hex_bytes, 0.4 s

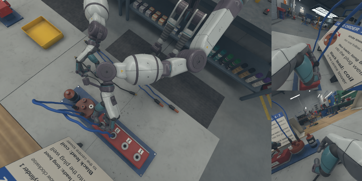R -208 658 319, 29 59 -75, -93 1 -36, 13, tips 24 35 133, 26 82 135, 9 54 93. L -120 594 34, -50 63 -59, -77 0 64, 6, tips 25 -39 133, 27 -75 135, 9 -56 78. Base. Camera 719, 8 94 33, 100 -8 0

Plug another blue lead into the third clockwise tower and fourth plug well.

800800800800800800E3880080080080080080080080080078380785D7F27EC7F0FFF800800800800800800800800800800800800
